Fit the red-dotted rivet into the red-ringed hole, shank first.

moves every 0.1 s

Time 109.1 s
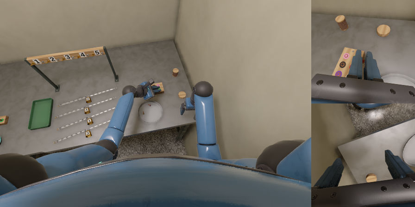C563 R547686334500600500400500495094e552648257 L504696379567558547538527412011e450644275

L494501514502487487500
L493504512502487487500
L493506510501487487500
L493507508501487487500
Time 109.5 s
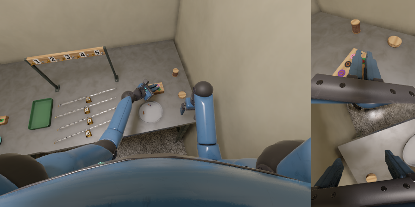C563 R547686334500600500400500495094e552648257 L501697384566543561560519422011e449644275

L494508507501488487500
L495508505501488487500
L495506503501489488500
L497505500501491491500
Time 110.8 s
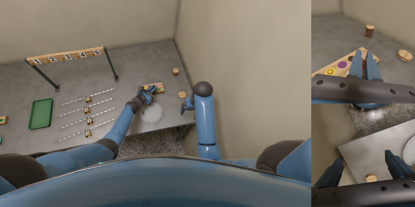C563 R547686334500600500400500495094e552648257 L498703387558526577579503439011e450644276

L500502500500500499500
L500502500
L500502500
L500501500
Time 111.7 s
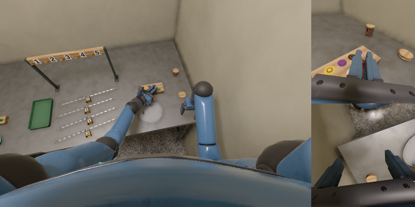C563 R547686334500600500400500495094e552648257 L498704387558526577579502439011e451643277

L500504499
L500504500
L500505500
L500504500
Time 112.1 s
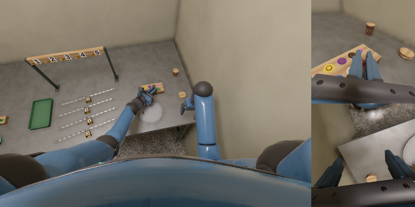C563 R547686334500600500400500495094e552648257 L498706387558526577579502439011e451642279

L500503500
hold
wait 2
L500500500500500500508
hold
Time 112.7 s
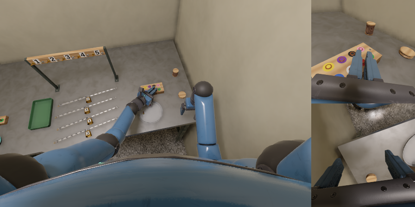C563 R547686334500600500400500495094e552648257 L498707387558526577579502439011e451642280

hold
hold
hold
hold
L500496499500500500509
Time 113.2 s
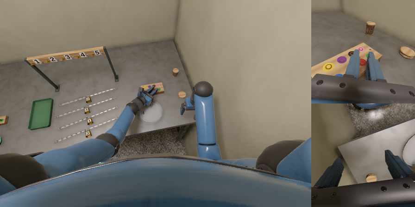C563 R547686334500600500400500495094e552648257 L498707387558526577579502439019e451642280

L500491499
L499482496500500500537
L497471492
L495466486500500500533
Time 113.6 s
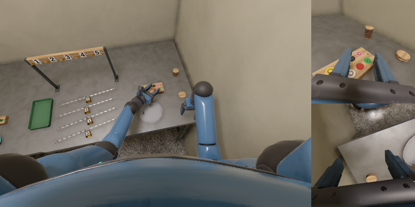C563 R547686334500600500400500495094e552648257 L498701385558526577579502439049e449645271

L493467482
L493473482
L495481485
R500500501 L497490491
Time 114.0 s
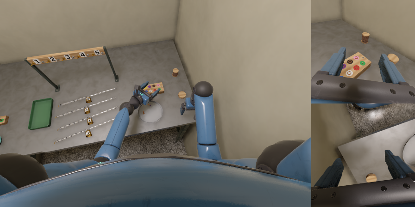C563 R547686334500600500400500495094e552648257 L495688378558526577579502439075e447648258

L499496496
hold
hold
L500500500
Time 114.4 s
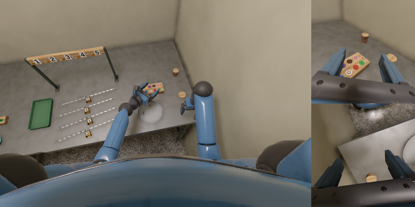C563 R547686334500600500400500495094e552648257 L495687377558526577579502439075e446648256

hold
hold
hold
hold
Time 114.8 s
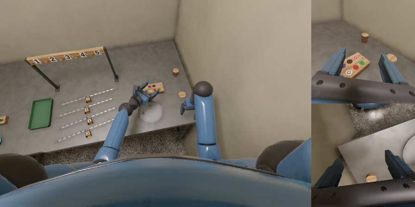C563 R547686334500600500400500495094e552648257 L495687377558526577579502439075e446648256

hold
hold
hold
hold
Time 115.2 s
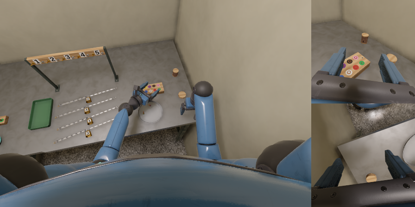C563 R547686334500600500400500495094e552648257 L495687377558526577579502439075e446648256

done
